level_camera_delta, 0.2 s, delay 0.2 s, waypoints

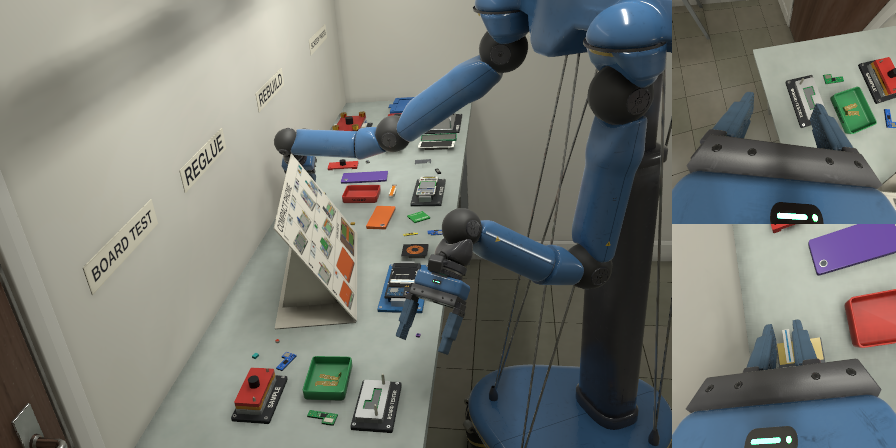R -193 864 1979, 14 80 59, 97 0 -23, 26. L 67 797 1024, -43 71 -56, -79 0 61, 80. Base. Camera 937, -6 46 88, 99 12 0

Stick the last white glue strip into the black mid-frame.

R500518502500500500500 L500500501 B500500500
